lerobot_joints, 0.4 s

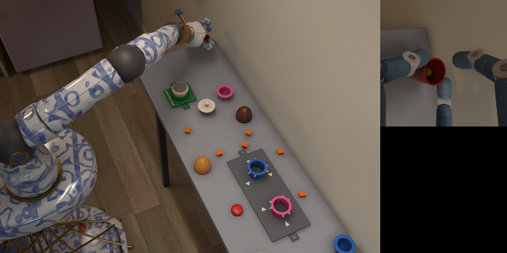R joints -16 69 41 68 69 -18 -43, 680 484 102, 60 53 -60, 79 -47 39, 31, tips 0 -26 146, 17 10 145, -21 13 146. Torso joints 542. Base. Camera 348 -670 1181, 14 57 -81, 97 -23 0
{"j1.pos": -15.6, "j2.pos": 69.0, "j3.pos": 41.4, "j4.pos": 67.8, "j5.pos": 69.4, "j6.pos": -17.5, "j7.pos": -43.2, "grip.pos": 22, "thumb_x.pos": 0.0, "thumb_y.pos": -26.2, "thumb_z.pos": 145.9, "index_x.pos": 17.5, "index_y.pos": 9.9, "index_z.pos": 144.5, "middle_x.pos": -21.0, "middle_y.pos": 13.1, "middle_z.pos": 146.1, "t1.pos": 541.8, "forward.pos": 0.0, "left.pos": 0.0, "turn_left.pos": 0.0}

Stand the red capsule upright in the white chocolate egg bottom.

{"j1.pos": -15.5, "j2.pos": 65.8, "j3.pos": 40.2, "j4.pos": 68.7, "j5.pos": 81.8, "j6.pos": -16.8, "j7.pos": -54.1, "grip.pos": 12, "thumb_x.pos": 0.0, "thumb_y.pos": -22.4, "thumb_z.pos": 144.7, "index_x.pos": 17.3, "index_y.pos": 9.6, "index_z.pos": 143.8, "middle_x.pos": -17.7, "middle_y.pos": 9.2, "middle_z.pos": 144.3, "t1.pos": 541.8, "forward.pos": 0.0, "left.pos": 0.0, "turn_left.pos": 0.0}
